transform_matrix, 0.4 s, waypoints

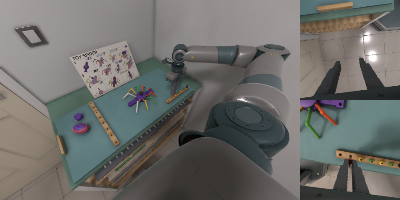R 406 -488 891, -5 0 -100, 7 -100 0, 10. L 510 363 928, 0 -1 -100, -100 -6 0, 50. Base. Head -39 49. Camera 114 -50 1392, 51 -41 -76, -63 -78 0
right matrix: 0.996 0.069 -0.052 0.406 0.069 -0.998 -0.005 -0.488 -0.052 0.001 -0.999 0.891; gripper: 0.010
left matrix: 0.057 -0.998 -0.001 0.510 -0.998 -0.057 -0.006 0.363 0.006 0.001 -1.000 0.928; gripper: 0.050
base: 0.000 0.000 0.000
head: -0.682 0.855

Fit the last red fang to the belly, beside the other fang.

right matrix: 0.749 0.661 -0.028 0.470 0.661 -0.750 -0.024 -0.464 -0.036 0.000 -0.999 0.916; gripper: 0.000
left matrix: 0.058 -0.998 0.002 0.511 -0.998 -0.058 -0.016 0.363 0.016 -0.001 -1.000 0.928
base: 0.000 0.000 -0.001
head: -0.679 0.856
